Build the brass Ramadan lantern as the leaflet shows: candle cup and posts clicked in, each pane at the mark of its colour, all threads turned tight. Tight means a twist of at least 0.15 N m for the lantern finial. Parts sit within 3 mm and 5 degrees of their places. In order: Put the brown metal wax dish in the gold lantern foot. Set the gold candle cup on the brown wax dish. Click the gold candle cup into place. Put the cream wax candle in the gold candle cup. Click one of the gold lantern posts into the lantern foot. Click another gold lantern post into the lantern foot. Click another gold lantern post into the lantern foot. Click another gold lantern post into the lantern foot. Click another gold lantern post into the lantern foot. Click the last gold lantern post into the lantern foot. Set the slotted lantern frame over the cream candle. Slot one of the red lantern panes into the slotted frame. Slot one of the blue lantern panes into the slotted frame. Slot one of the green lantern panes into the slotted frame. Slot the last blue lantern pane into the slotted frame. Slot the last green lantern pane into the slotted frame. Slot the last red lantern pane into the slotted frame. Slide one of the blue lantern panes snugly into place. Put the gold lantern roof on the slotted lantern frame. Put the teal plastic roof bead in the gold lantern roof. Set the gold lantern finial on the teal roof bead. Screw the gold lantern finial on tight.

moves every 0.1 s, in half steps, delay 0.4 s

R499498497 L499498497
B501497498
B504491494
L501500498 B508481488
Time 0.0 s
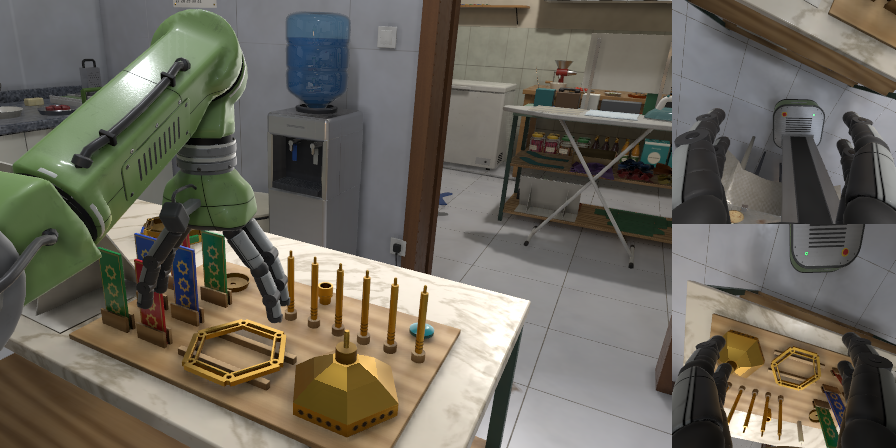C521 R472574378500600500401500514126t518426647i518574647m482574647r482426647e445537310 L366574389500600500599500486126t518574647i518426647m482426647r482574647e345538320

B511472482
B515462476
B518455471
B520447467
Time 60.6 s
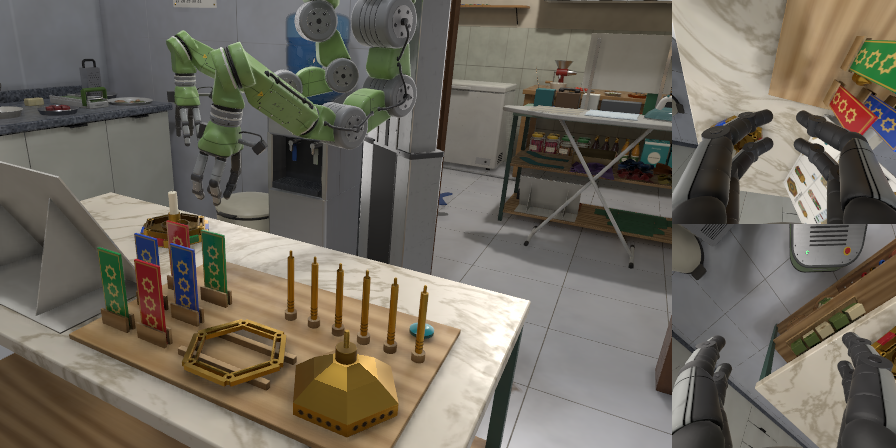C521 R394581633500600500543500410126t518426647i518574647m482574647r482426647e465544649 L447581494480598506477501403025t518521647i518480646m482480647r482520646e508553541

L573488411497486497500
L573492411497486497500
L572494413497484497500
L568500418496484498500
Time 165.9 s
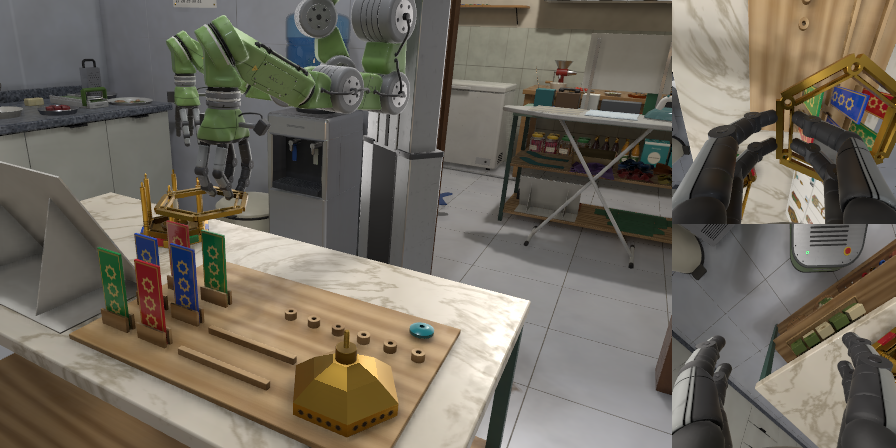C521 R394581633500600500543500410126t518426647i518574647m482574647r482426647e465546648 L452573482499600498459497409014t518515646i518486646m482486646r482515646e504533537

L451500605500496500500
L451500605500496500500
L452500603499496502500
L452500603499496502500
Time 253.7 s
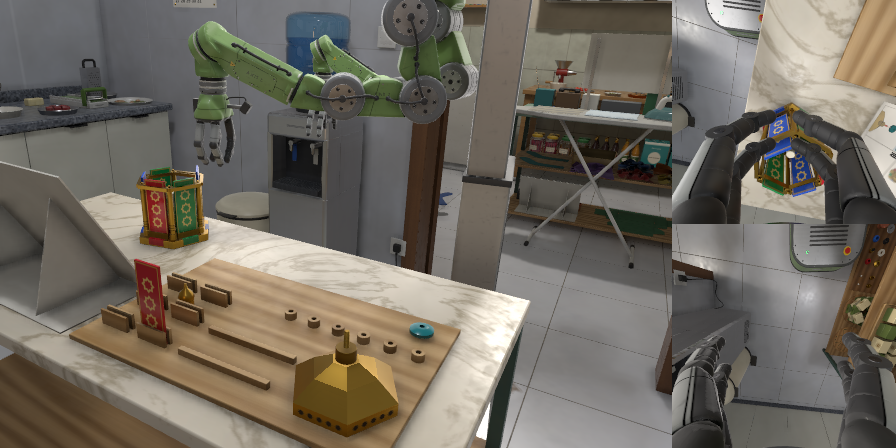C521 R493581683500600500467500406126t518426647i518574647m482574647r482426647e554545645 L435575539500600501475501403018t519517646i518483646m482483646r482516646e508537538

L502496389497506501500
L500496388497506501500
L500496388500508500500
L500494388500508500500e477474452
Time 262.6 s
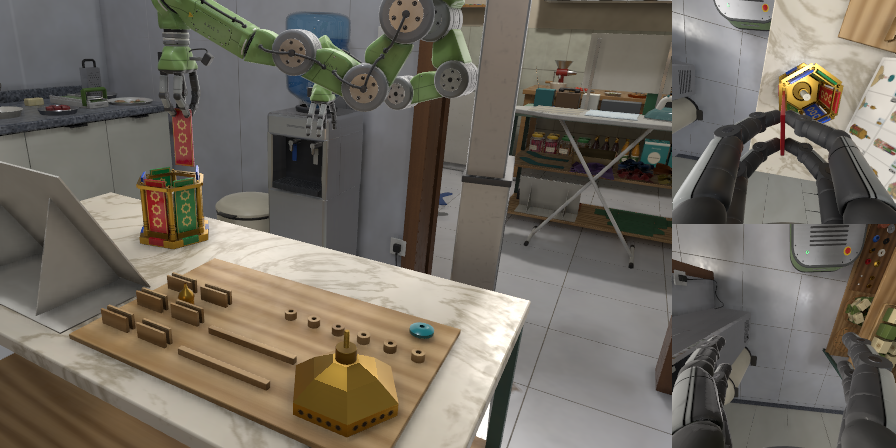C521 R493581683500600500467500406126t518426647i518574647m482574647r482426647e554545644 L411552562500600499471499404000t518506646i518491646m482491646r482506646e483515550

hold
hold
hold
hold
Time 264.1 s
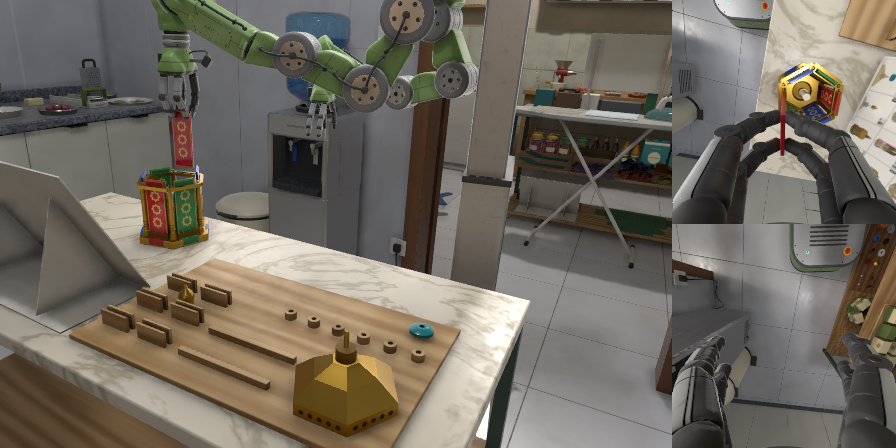C521 R493581683500600500467500406126t518426647i518574647m482574647r482426647e554545644 L411554562499600501470500405000t518506646i518491646m482491646r482506646e484519549

hold
hold
L500494500
L502482501500500500500
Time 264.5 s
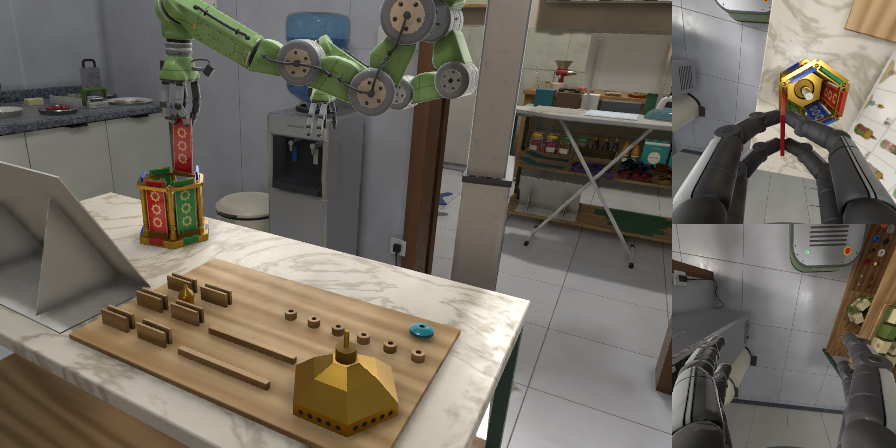C521 R493581683500600500467500406126t518426647i518574647m482574647r482426647e554545645 L411557562497600502470501405000t518506646i518491646m482491646r482506646e485520548

L502478501
L503484499
hold
L504496500
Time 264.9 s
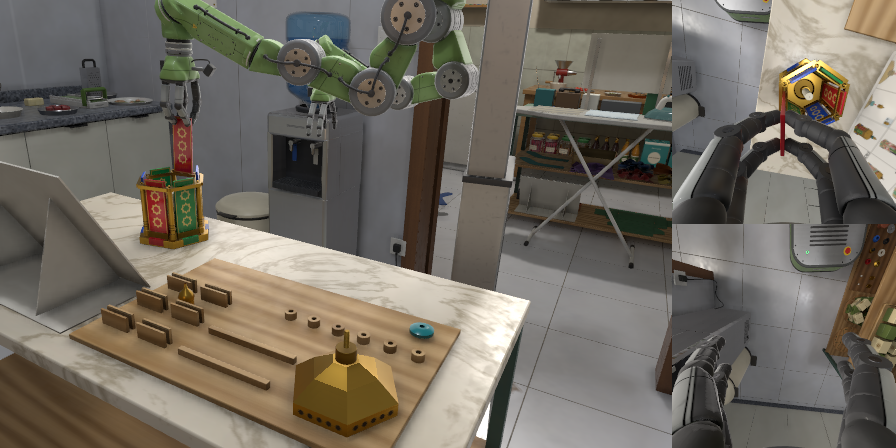C521 R493581683500600500467500406126t518426647i518574647m482574647r482426647e554545645 L411556562497600502470501405000t518506646i518491646m482491646r482506646e485519549

hold
hold
Lt501486493m499521489r499480489
Li499522488m499521489r499480489
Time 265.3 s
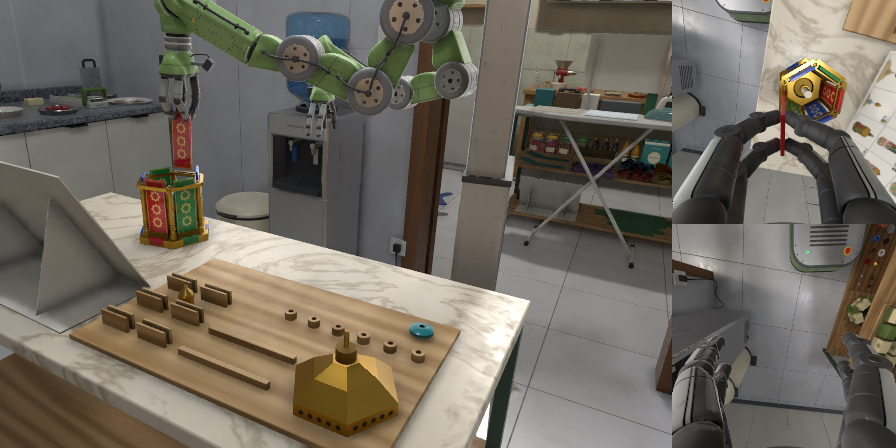C521 R493581683500600500467500406126t518426647i518574647m482574647r482426647e554545644 L411553562497600502470501405000t518506646i518491646m482491646r482506646e485518549

L503498499
L503502499500500496500
L501510498497500490500
L501516498
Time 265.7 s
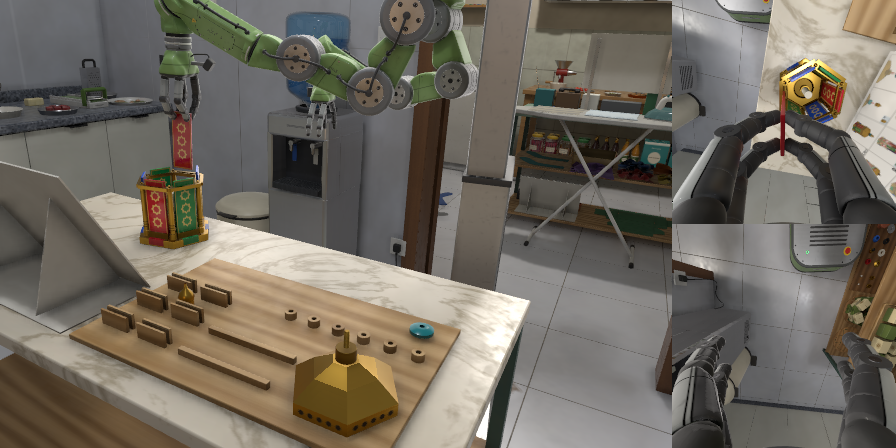C521 R493581683500600500467500406126t518426647i518574647m482574647r482426647e554545645 L411554562497600502470501405000t519506646i518491646m482491646r482507646e485518549

L503520499
L503514499
hold
hold
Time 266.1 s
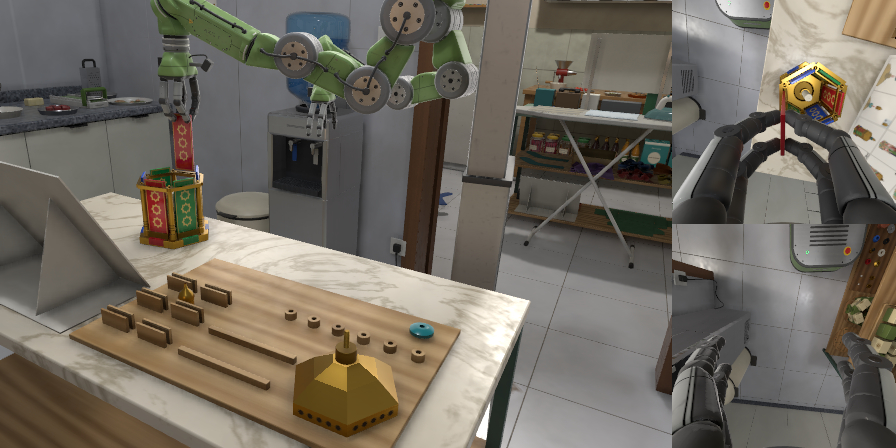C521 R493581683500600500467500406126t518426647i518574647m482574647r482426647e554545645 L411556562501600501470501405000t519506646i518491646m482491646r482507646e483516549

L504498500
L504504500
L503530499
L503560499
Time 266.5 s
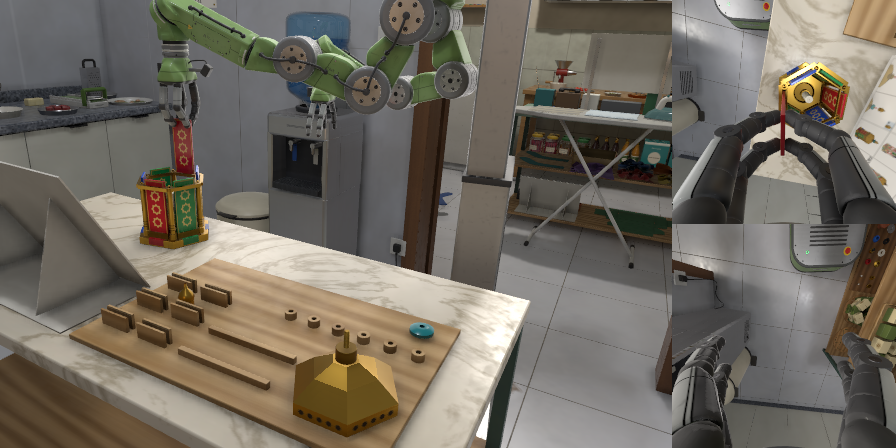C521 R493581683500600500467500406126t518426647i518574647m482574647r482426647e554545644 L411557562501600501470501405000t519506646i518491646m482491646r482507646e483518549

L504588500
L504598502499500502500e511564500
L504588502
L503564499
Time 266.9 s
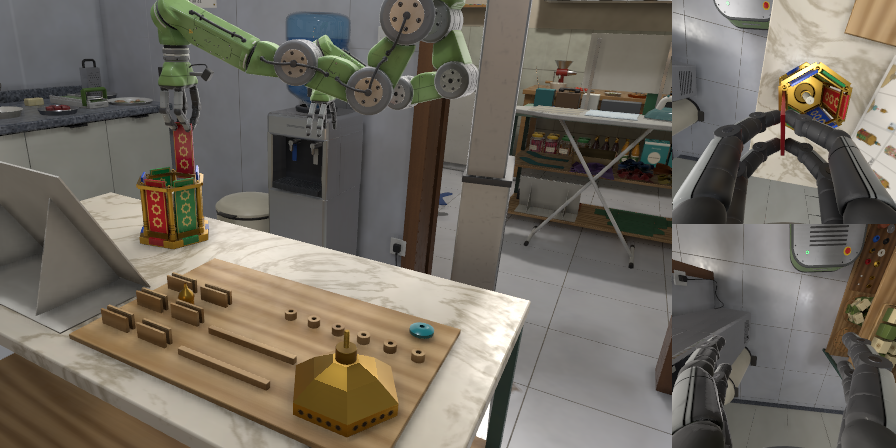C521 R493581683500600500467500406126t518426647i518574647m482574647r482426647e554545645 L411564562501600501470501405000t519506646i518491646m482491646r482507646e483523549

L503536499
L503518499
L503510499
L504508500
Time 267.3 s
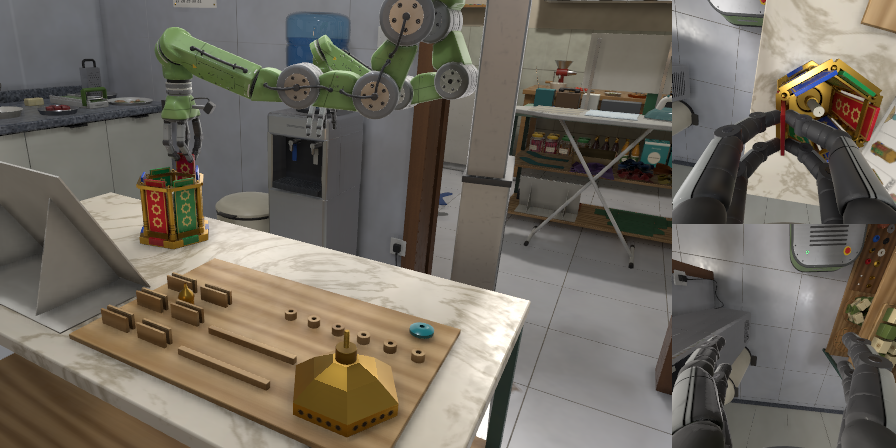C521 R493581683500600500467500406126t518426647i518574647m482574647r482426647e554545645 L411582562501600500470501405000t519506646i518491646m482491646r482507646e485534549

L502504501
hold
hold
hold
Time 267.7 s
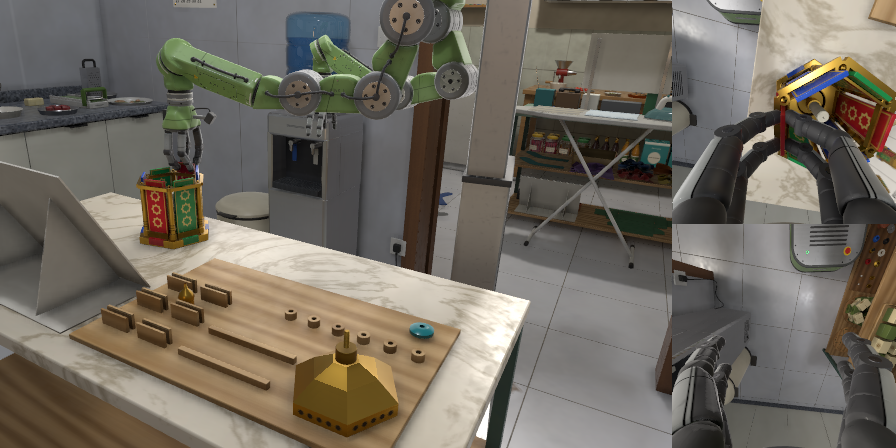C521 R493581683500600500467500406126t518426647i518574647m482574647r482426647e554545645 L411585562501600500470501405000t519506646i518491646m482491646r482507646e486537549

Lt500489495i500517492m500516493r500485493
L504496500t500496499i500506498m500506498r500495498
Lt500501500i500499500m500499500r500501500
Li500499500
Lt500501499i500498499m500498499r500501499
L503496499t500502499i500498499m500498499r500502499
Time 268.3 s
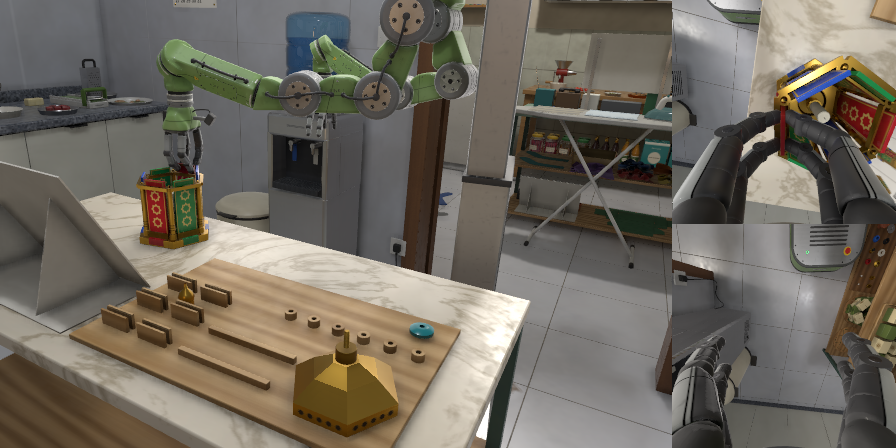C521 R493581683500600500467500406126t518426647i518574647m482574647r482426647e554545645 L411585562501600501470501405000t519507646i518491646m482491646r482507646e486537549

L503480499t500507500i500495500m500494500r500506500
L503464499t500504500i500497500m500497500r500504500
L500458500t500505501i500495501m500495501r500506501
L502464501i500498501m500498501
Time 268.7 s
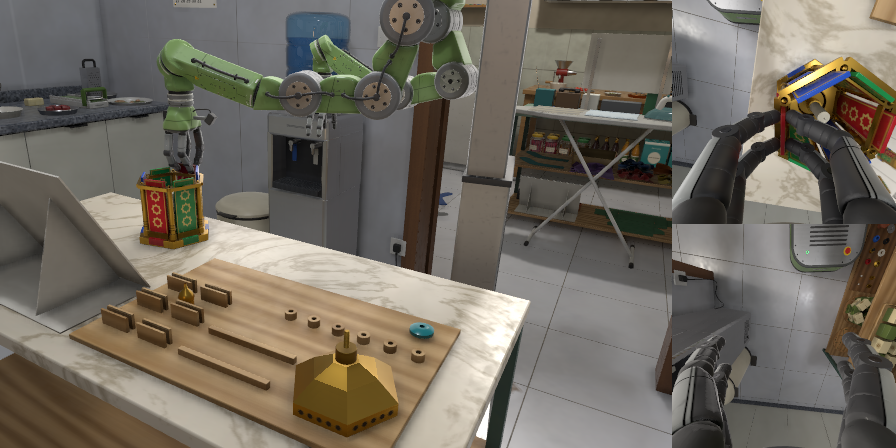C521 R493581683500600500467500406126t518426647i518574647m482574647r482426647e554545645 L411585562501600501470501405005t519509646i518488646m482489645r482509646e486537549

L503478499
Lt500502500
hold
hold
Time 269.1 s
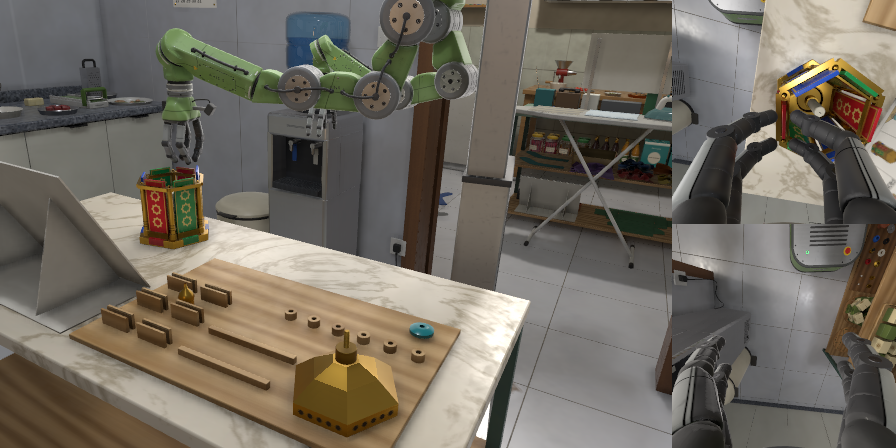C521 R493581683500600500467500406126t518426647i518574647m482574647r482426647e554545645 L411578562500600501470501405016t519515647i518484646m482484646r482515646e485533549

hold
R503492499e497492501 L503490499e497490501
R503482499e497484501 L503482499e497480501
R503478499e497480501 L503478499e497478501
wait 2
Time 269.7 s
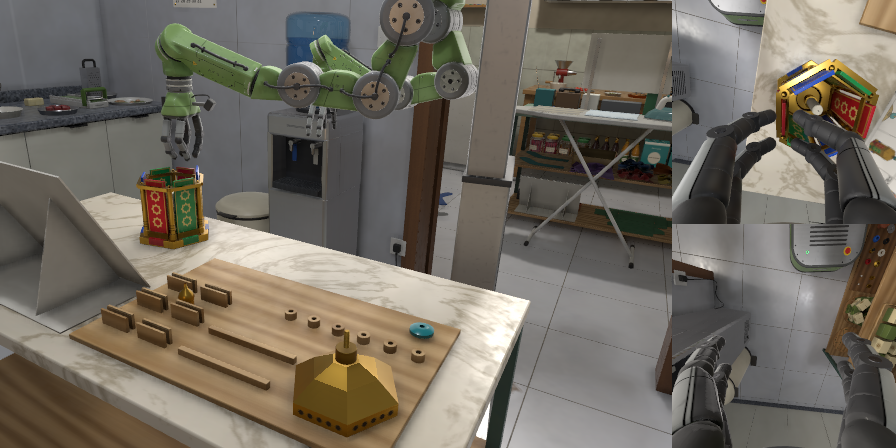C521 R493581683500600500467500406126t518426647i518574647m482574647r482426647e554544645 L411577562501600501470501405018t519517647i518483647m482483647r482516647e485531549

L502500501
hold
hold
hold
